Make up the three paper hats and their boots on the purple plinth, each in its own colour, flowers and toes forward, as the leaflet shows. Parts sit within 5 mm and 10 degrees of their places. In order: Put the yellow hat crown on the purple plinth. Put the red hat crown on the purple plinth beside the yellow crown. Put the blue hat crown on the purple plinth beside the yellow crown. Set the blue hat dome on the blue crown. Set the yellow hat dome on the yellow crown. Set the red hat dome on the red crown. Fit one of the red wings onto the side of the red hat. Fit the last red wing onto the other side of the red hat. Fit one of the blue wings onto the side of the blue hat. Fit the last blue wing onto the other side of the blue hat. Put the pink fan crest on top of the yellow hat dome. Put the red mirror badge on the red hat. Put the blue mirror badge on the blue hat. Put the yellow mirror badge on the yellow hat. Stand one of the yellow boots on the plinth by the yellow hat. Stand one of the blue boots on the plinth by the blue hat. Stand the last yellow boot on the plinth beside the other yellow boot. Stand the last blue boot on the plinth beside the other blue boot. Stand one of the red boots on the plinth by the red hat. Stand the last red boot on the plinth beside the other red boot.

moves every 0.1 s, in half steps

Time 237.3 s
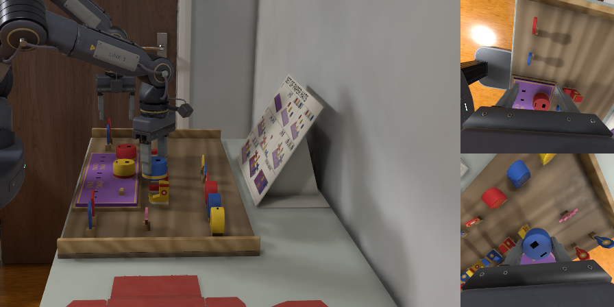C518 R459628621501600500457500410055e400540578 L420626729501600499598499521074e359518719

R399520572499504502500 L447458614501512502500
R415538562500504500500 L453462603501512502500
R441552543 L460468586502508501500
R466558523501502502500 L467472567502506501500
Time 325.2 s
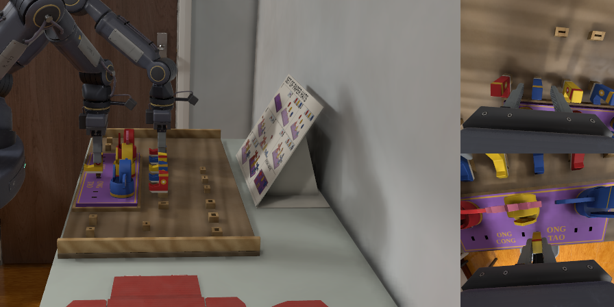C518 R420640663500600500512500401018e401534603 L457645701500600500512500401055e395540716

R501504498
R500506500
R500508500
R498510499
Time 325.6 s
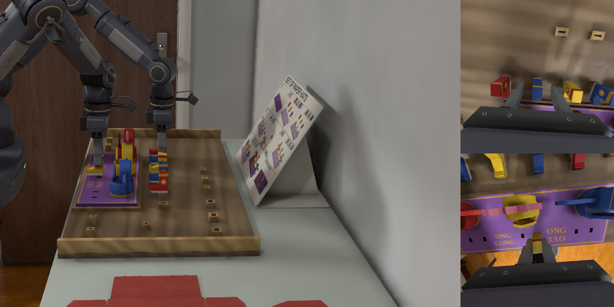C518 R420641663500600499512499401018e402534604 L457645701500600500512500401055e395540716

R498510499
R498510499
R498508499
hold
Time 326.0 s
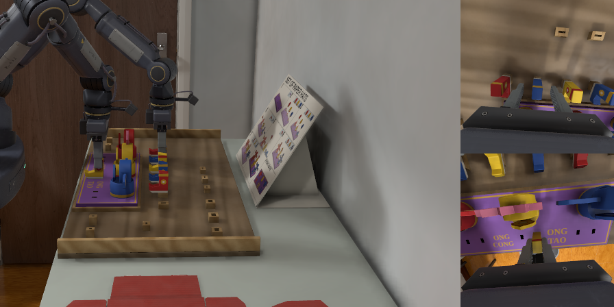C518 R420643663500600499512499401018e403535605 L457645701500600500512500401055e395540716

hold
hold
R498498499500500500511 L498498499500500500460
hold
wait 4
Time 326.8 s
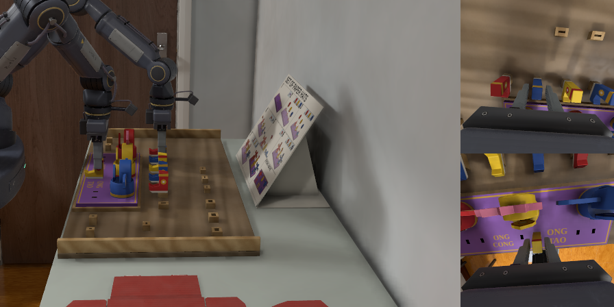C518 R420643663500600499512499401029e403535605 L457645701500600500512500401027e395540716

hold
hold
R498488499
R498464499 L500500500500500500496
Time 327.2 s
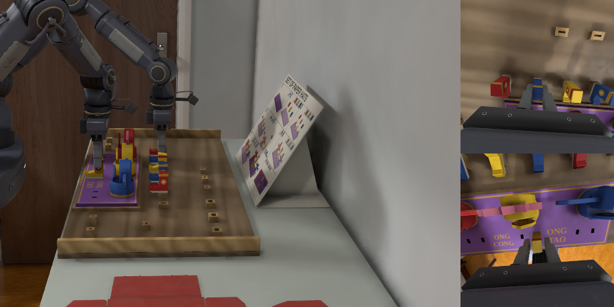C518 R420641663500600499512499401029e402535605 L457645701500600500512500401018e395540716

R503442497
R507432492
R525438472 L498488499
R550452446 L498470499
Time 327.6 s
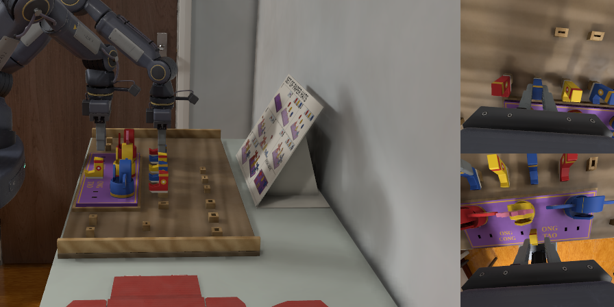C518 R424629659500600500512500401029e397530599 L457643701500600500512500401018e395540716

R571466423 L497442497
R578472413 L496414493
R581476410e498512451 L489392482
R581476411 L480382469
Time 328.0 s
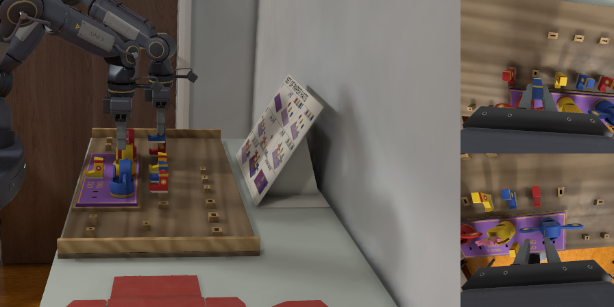C518 R441623642499600500512500401029e394531589 L456625699500600500512500401018e388534716

R583478412 L467386448
R582476416 L457402427
R577478419501500498500 L446426409
R570480425 L439450396
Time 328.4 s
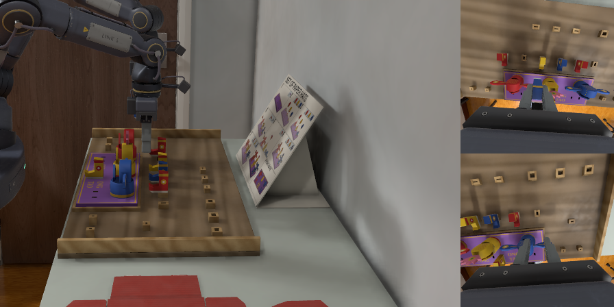C518 R458619625500600500512500401029e396534583 L447607683500600500512500401018e378526712

R561482435 L434472386
R549486448 L433490384
R535488460 L433508384
R523492473 L434524386
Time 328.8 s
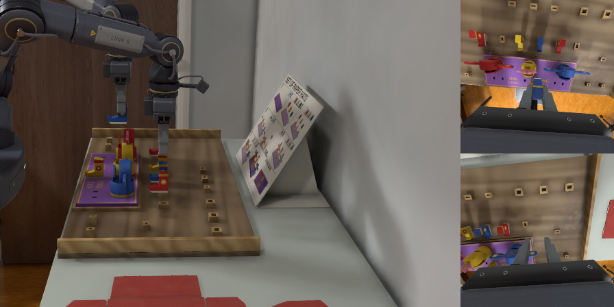C518 R467616614500600500512500401029e399538581 L434606659500600500512500401018e373523703

R512494487 L439546396
L444572408
L457590429e523522451
L469600451
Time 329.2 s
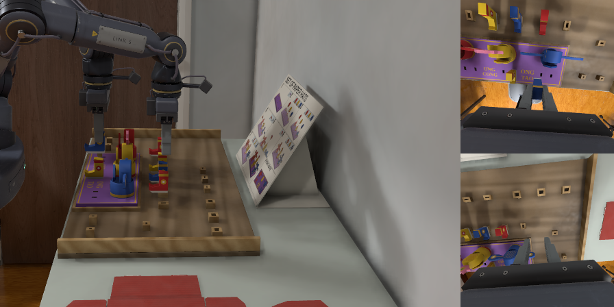C518 R469616613500600500512500401029e400538581 L424622640500600501512501401018e375526692

L481596471
L489582486
R498498501 L495564496
L498540501
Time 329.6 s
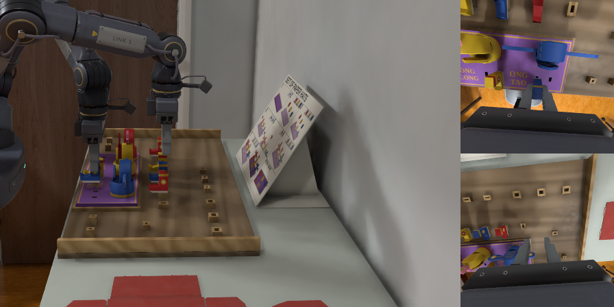C518 R469616613500600500512500401029e400538581 L423638638500600500512500401018e381531685

L497522503
L498510501
hold
L499498502
hold
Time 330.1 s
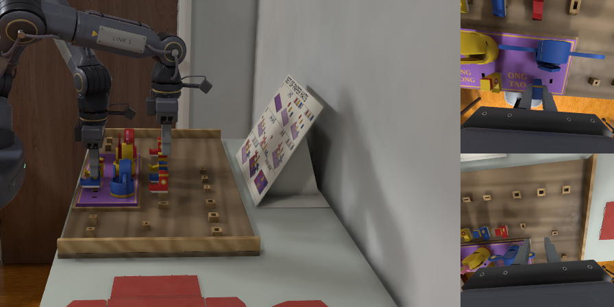C518 R469616613500600500512500401029e400538581 L423640638500600500512500401018e382532684

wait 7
L499500504
L499502504
L499506502
L499508502
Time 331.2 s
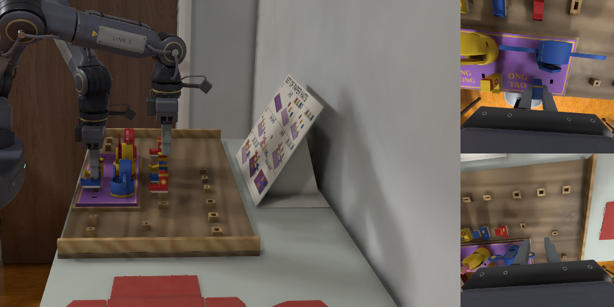C518 R469616613500600500512500401029e400538581 L423641638500600500512500401018e382533684

L499510502
L497510503
L498510501
L498508501
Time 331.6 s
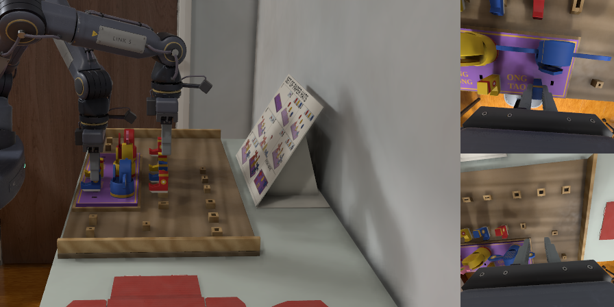C518 R469616613500600500512500401029e400538581 L423643638500600500512500401018e383533683

hold
hold
hold
L499498502498500499511
hold
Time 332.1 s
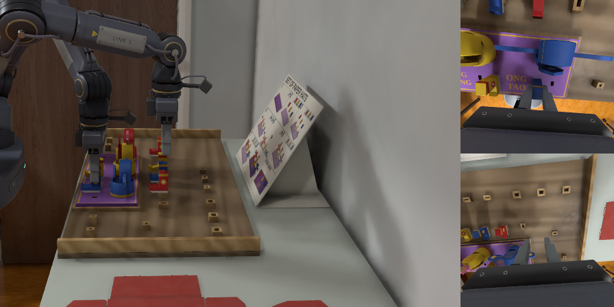C518 R469616613500600500512500401029e400538581 L423643638500600500512500401018e383534683

hold
hold
hold
hold
L498484501
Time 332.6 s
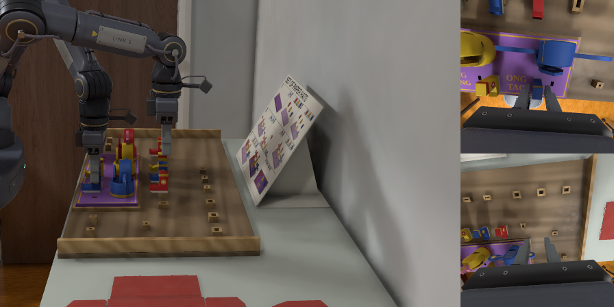C518 R469616613500600500512500401029e400538581 L423643638500600499512499401029e383534683

L498460501
L502426507
L511400518
L528392538
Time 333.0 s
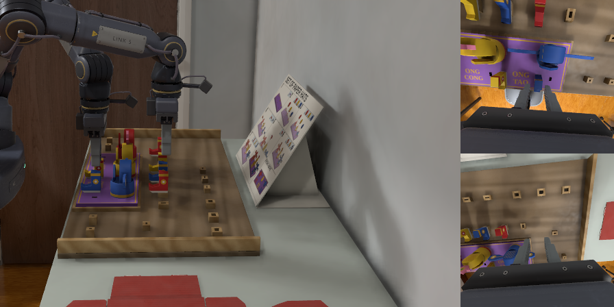C518 R469616613500600500512500401029e400538581 L424630639500600499512499401029e379529688

L548406562502500501500
L566432585
L576462596
L580486601
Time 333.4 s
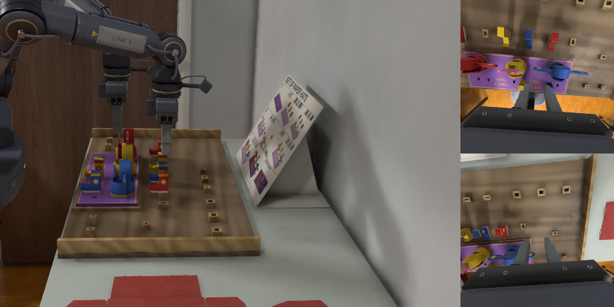C518 R469616613500600500512500401029e400538581 L437615655500600500512500401029e379527699

L582504602
L579526599
L573548591
L561572577
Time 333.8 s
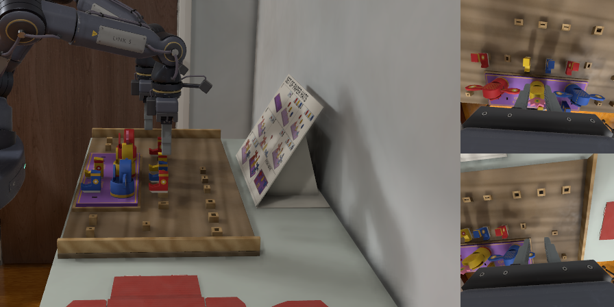C518 R469616613500600500512500401029e400538581 L453620675500600500512500401029e387532706

L543590552
L524594530
L509580513
L499560504
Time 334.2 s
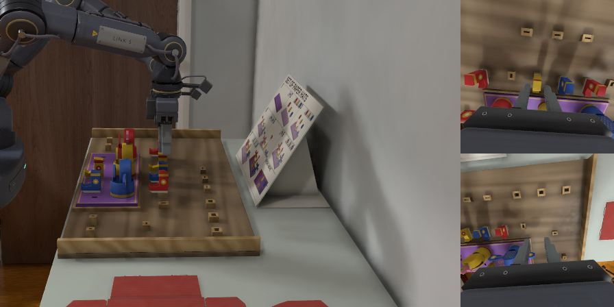C518 R469616613500600500512500401029e399538581 L460638683500600500512500401029e396540707

L498542501
L498524499
L498510499
hold
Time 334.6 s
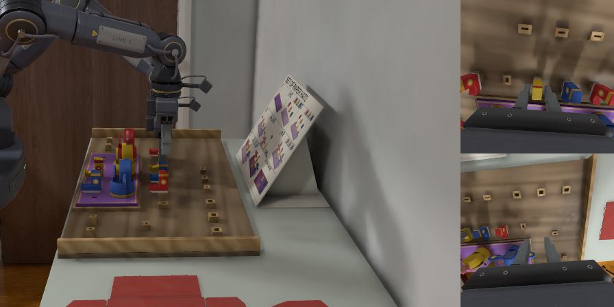C518 R469616613500600500512500401029e399538581 L460644683500600500512500401029e398543707

hold
hold
hold
L498498501500500500485
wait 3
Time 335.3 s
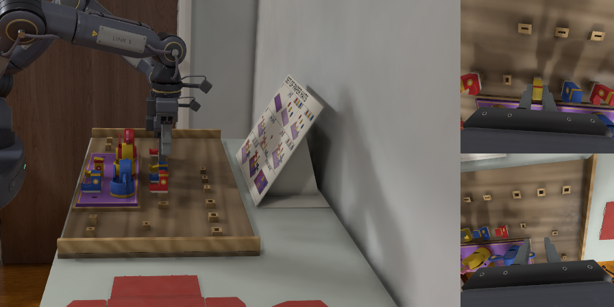C518 R469616613500600500512500401029e399538581 L460644683500600500512500401018e398543707

hold
hold
L498488501
L498472501
L498446499
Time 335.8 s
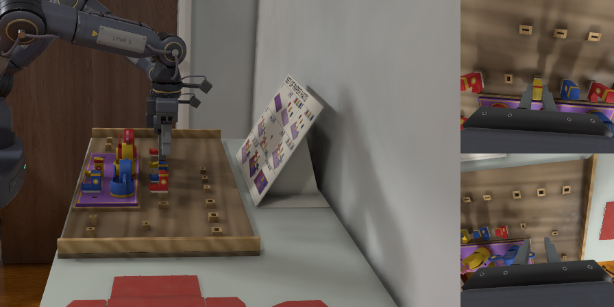C518 R469616613500600500512500401029e399538581 L460641683500600500512500401018e397542707

L496424499
L490404499
L480388498
L464382493
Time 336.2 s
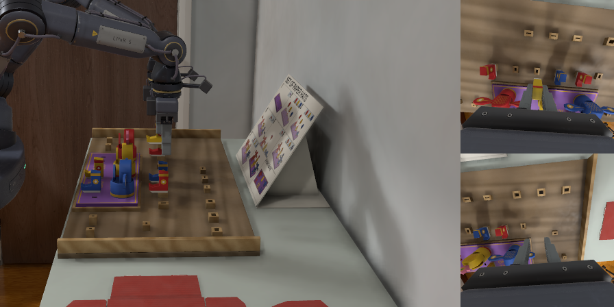C518 R469616613500600500512500401029e399538581 L457620682500600500512500401018e390534708

L445388488
L424414483
L402442479
L389480475
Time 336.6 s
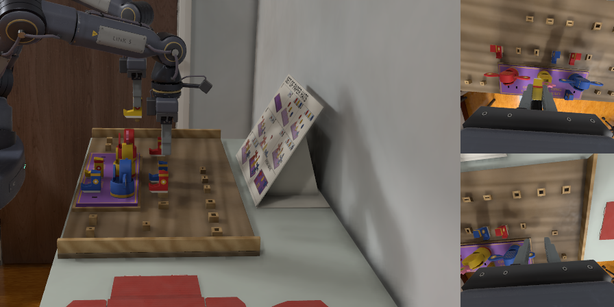C518 R469616613500600500512500401029e400538581 L440604678501600500512500401018e375524711

L389518475
L400556478
L419586484
L445600490
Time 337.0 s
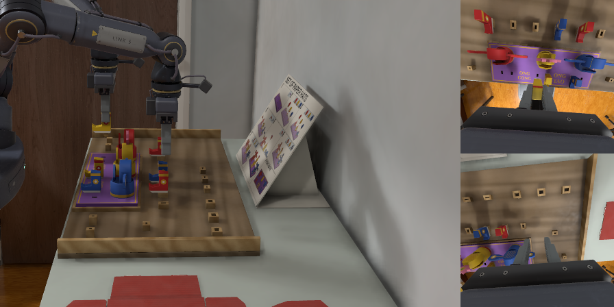C518 R469616613500600500512500401029e400538581 L422618673500600500512500401018e366520713

L468600495
L482592497
L490576499
L494552498
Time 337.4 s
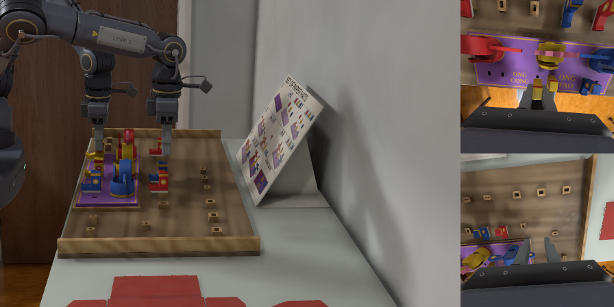C518 R469616613500600500512500401029e400538581 L419635673500600500512500401018e373523708

L498536501
L498520501
L498508501
hold
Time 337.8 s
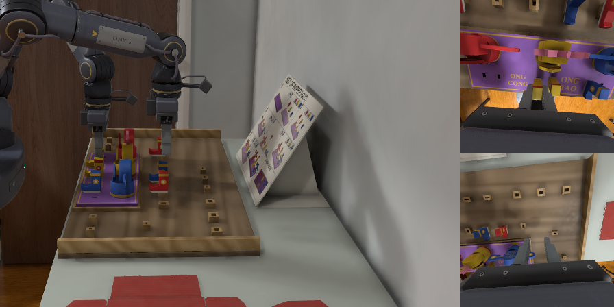C518 R469616613500600500512500401029e400538581 L419639673500600500512500401018e376524706

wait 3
L499500502
L501504502
L501508502
L499510502
L498510501
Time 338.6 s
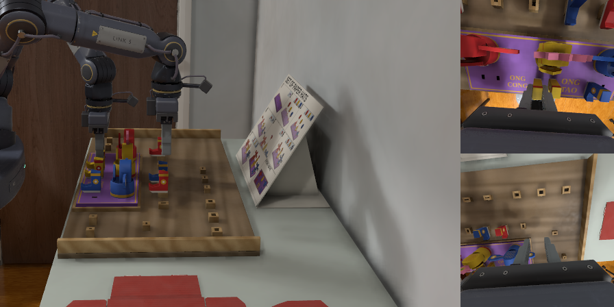C518 R469616613500600500512500401029e400538581 L419641673500600500512500401018e377525706

L498510501
L499510502
L500510500
L498506499
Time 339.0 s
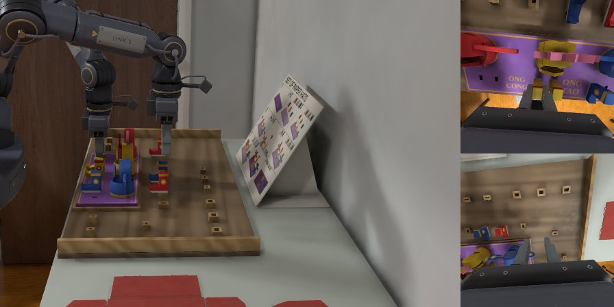C518 R469616613500600500512500401029e400538581 L419643673500600500512500401018e378526705

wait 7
L498498501500500500511
hold
hold
hold
